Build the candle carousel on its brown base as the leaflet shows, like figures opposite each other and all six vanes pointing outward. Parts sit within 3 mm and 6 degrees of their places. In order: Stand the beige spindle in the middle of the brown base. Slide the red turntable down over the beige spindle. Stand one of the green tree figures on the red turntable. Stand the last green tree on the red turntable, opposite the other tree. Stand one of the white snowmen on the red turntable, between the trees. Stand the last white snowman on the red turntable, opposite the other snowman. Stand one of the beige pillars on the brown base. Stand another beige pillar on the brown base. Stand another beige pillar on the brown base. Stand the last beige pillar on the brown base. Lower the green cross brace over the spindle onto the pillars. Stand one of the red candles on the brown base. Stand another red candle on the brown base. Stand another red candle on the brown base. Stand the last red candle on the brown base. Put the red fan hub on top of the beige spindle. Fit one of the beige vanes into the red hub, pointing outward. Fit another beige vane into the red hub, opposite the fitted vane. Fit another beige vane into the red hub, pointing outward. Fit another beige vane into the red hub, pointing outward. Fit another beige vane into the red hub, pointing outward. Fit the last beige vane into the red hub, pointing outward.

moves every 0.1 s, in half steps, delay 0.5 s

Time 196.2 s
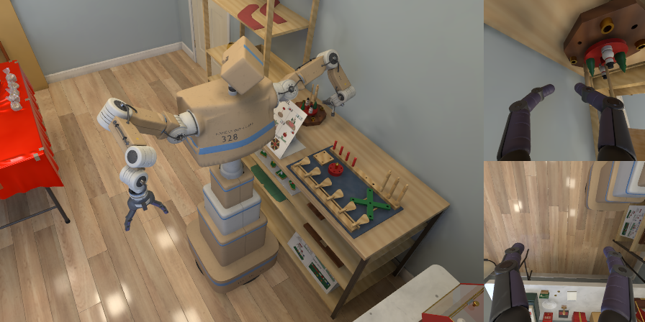C546 R416768435500600500586500551126t500426646i500574647e394686484 L640812673514568572402500520032t500525646i500476646e608720641

L534496383492564506500
L536496381494566508500
L536496385496564508500
L536498381496566508500
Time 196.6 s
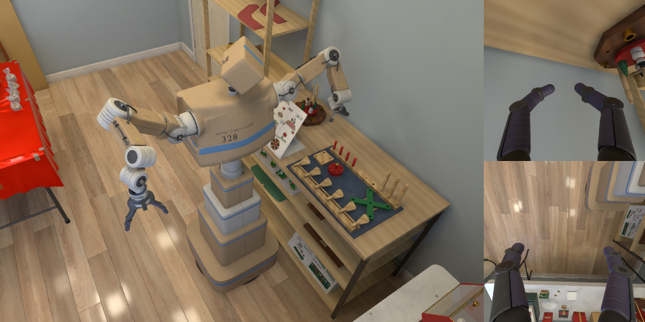C546 R416768435500600500586500551126t500426646i500574647e394686484 L648810648541572555420499561032t500525646i500476646e609715639

L536500381496566508500
L538502381496566508500
L538504383498564510500
L538504385498564510500
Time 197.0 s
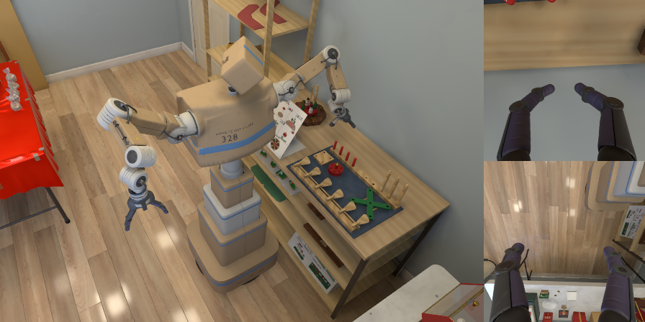C546 R416768435500600500586500551126t500426646i500574647e394686484 L655809624557577530454499589032t500525646i500476646e608715639

L538506383500564510500
L538508383500564508500
L540510381502564508500
L540512383504564506500
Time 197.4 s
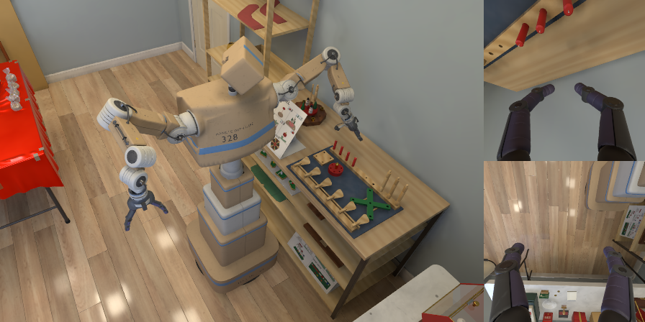C546 R416768435500600500586500551126t500426646i500574647e394686484 L663810599559580502498499600032t500525646i500476646e609718639

L538514389504560506500
L535514399504554504500
L525512420504544502500e525550406
L517510440504534502500
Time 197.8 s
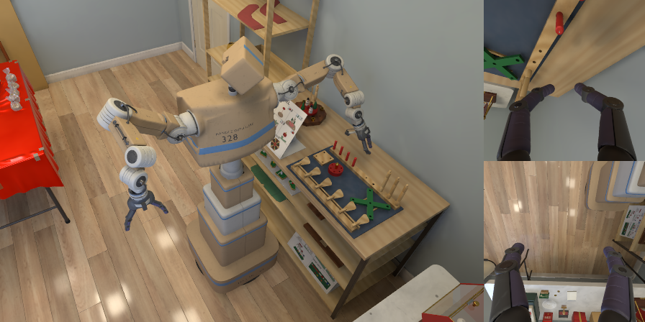C546 R416768435500600500586500551126t500426646i500574647e394686484 L671811574549584478541499591032t500525646i500476646e615727633

L510504466502520500500
L502502484
L500498496500502498500
L500498498500502498500
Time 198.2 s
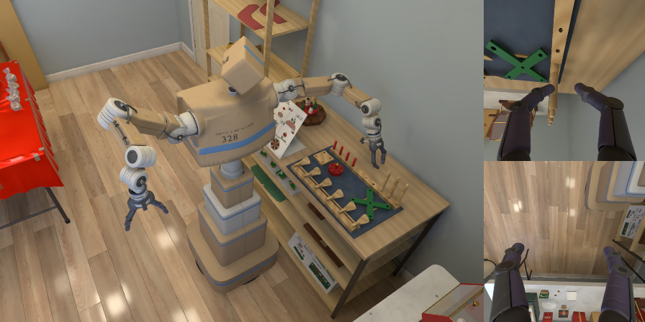C546 R417768435500600500586500551126t500426646i500574647e394686484 L679815551532587463575500566032t500525646i500476646e623743618

hold
hold
hold
hold
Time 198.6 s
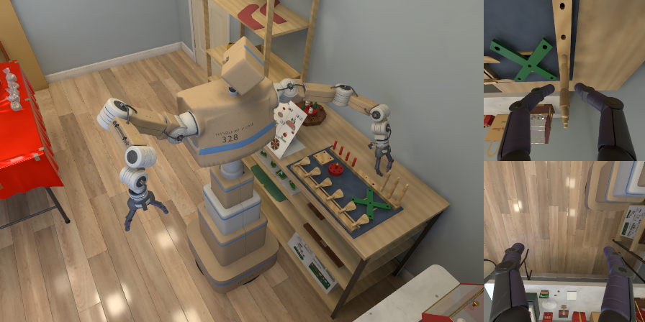C546 R416768435500600500586500551126t500426646i500574647e394686485 L682817542524588460585501552032t500525646i500476646e625747606

hold
hold
L498502500
L500510496
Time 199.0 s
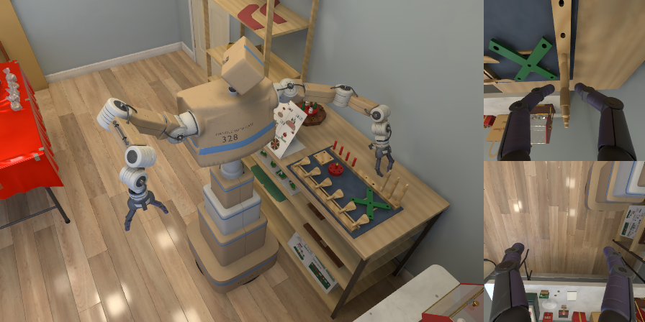C546 R416768435500600500586500551126t500426646i500574647e394686485 L682817541524588459586500551032t500525646i500476646e625747605

L504520492
L508526490
L508528488
L506526488
L504518490
L500510494
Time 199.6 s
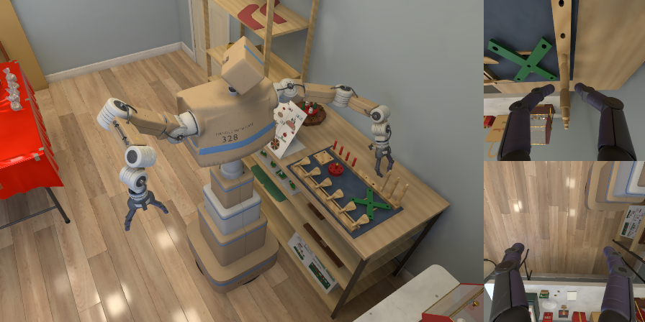C546 R416768435500600500586500551126t500426646i500574647e394686485 L682818541524588460586500552032t500525646i500476646e625748604

L500502498
hold
hold
hold
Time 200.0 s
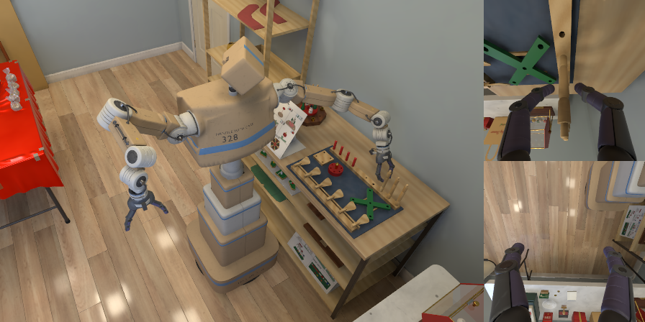C546 R416768435500600500586500551126t500426646i500574647e394686485 L684824538524588459586500552032t500525646i500476646e625751599

Lt500495500i500505500
hold
Lt500495500
Lt500495500i500505500
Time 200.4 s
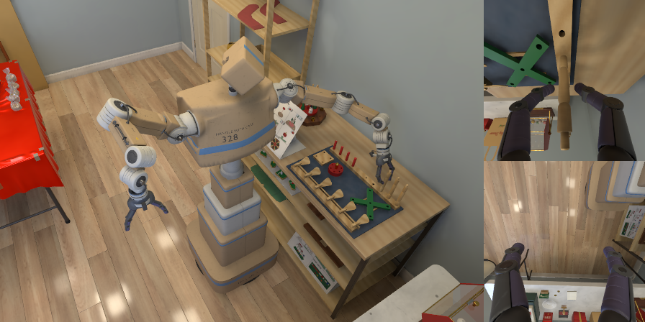C546 R416768435500600500586500551126t500426646i500574647e394686485 L685826537524588460586500552032t500525646i500476646e625752597

Lt500495500i500504500
Lt500495500i500505500
Lt500495500i500505500
Lt500497499i500505499
Lt500492496i500512495
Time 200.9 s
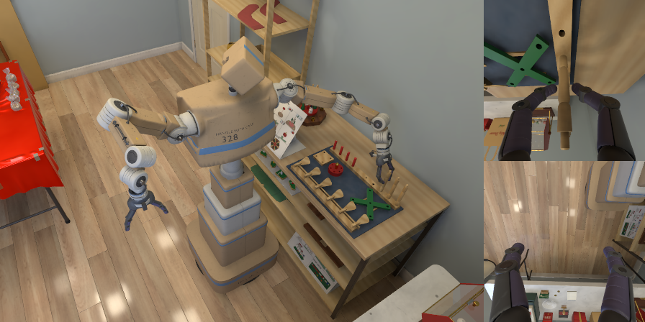C546 R416768435500600500586500551126t500426646i500574647e394686485 L685826537524588460586500552022t500519646i500481646e625751597

Lt500487494i500520491
Lt500486493i500521490
Lt500485494i500522490
hold
Lt500485494i500522490
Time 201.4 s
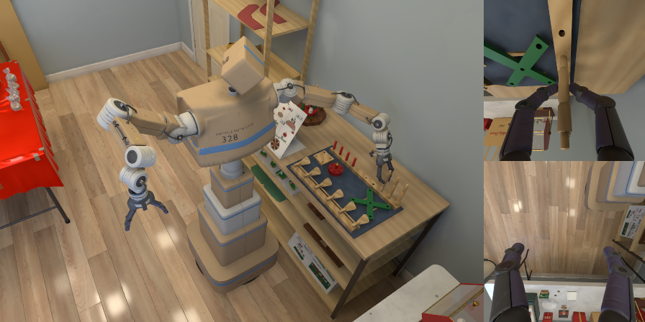C546 R416768435500600500586500551126t500426646i500574647e394686485 L685826537524588460586500552014t500515647i500484647e625751597

Lt500485493i500523489
Lt500492497i500512496
Lt500501500i500501500
Lt500502500i500498500
Lt500504500i500496500
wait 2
Lt500502500
hold
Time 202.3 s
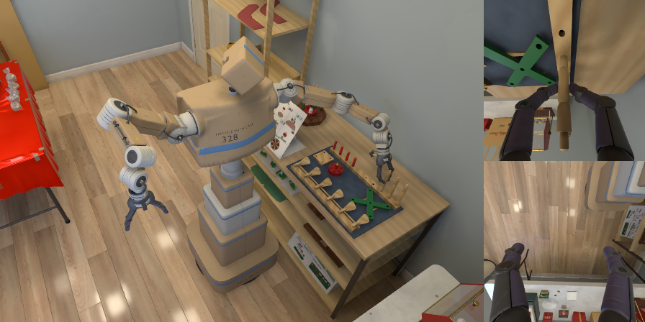C546 R416768435500600500586500551126t500426646i500574647e394686485 L685826537524588460586500552013t500514646i500485647e625752597

L496498502
L496498504
L496496506
L496496504
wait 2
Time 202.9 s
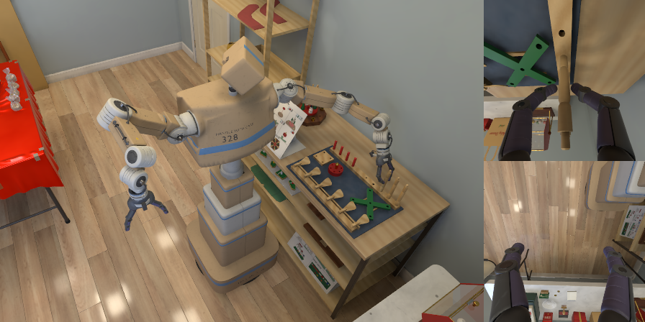C546 R416768435500600500586500551126t500426646i500574647e394686485 L685826537524588460586500552022t500519646i500481647e625751597

Lt500495500i500505500
hold
Lt500495500i500505500
Lt500499500i500501500
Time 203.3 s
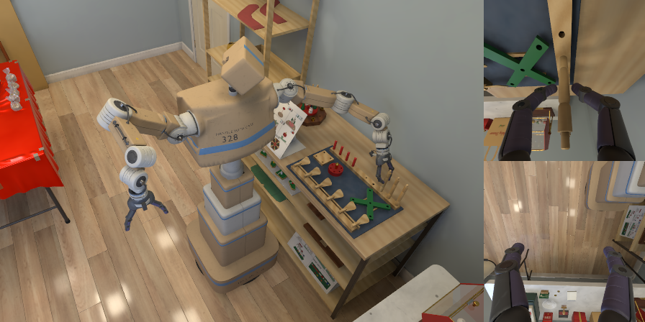C546 R416768435500600500586500551126t500426646i500574647e394686485 L685826538525588460586500552022t500520646i500481647e625751598

Lt500494497i500510496
Lt500488495i500519492
Lt500484492i500525488
Lt500485493i500523489
Lt500484493i500523489
hold
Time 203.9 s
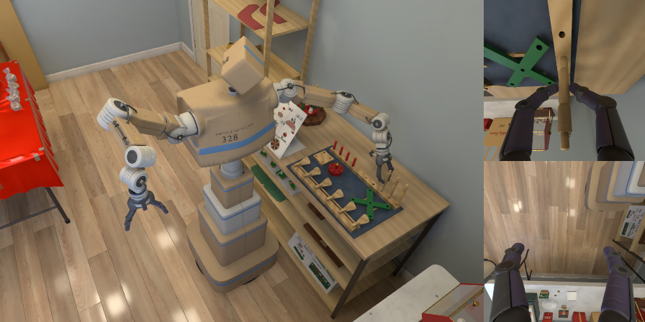C546 R416768435500600500586500551126t500426646i500574647e394686485 L684826538524588460586500552015t500516646i500484647e625752598

hold
L498492502
L498486502
L498474502
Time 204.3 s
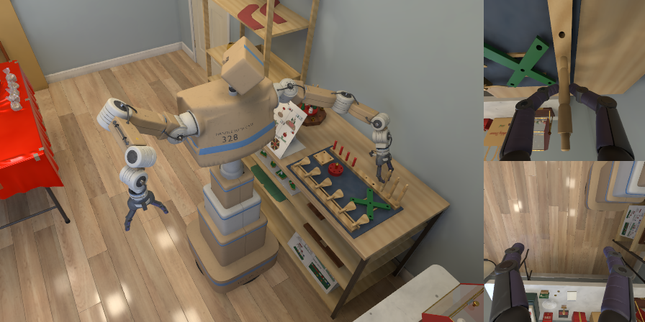C546 R416768435500600500586500551126t500426646i500574647e394686485 L685826538524588460586500552012t500514645i500486646e625752598

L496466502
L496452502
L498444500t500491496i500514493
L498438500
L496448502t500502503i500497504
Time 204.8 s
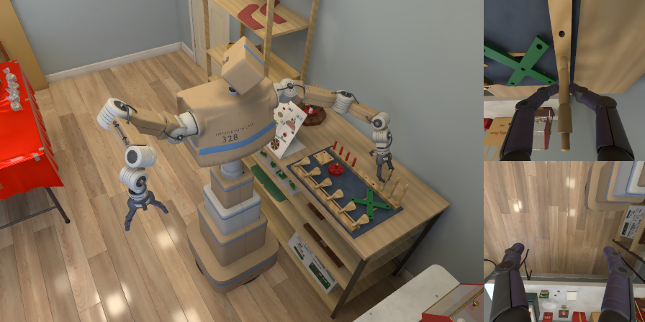C546 R416768435500600500586500551126t500426646i500574647e394686485 L685825538524588460586500552012t500514645i500486646e625751598

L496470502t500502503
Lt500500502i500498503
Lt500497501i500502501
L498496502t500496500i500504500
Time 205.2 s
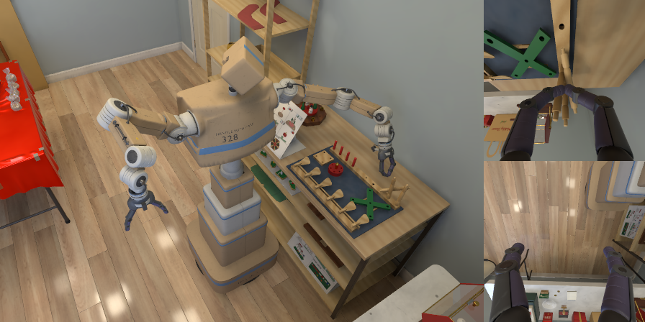C546 R416768435500600500586500551126t500426646i500574647e394686485 L685815538525588460586500552000t500507643i500495642e625748600

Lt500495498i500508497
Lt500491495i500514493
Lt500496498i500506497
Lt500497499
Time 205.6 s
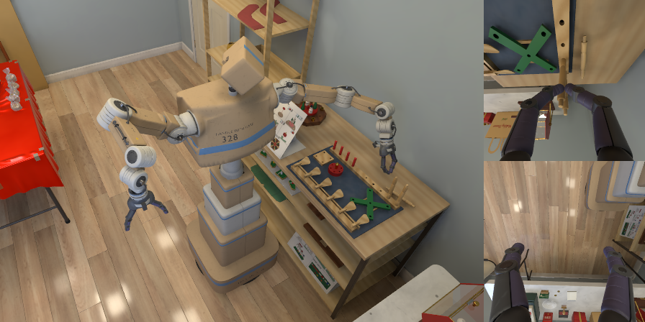C546 R416768435500600500586500551126t500426646i500574647e394686485 L684810538525588460586500552000t500508646i500492646e626745600

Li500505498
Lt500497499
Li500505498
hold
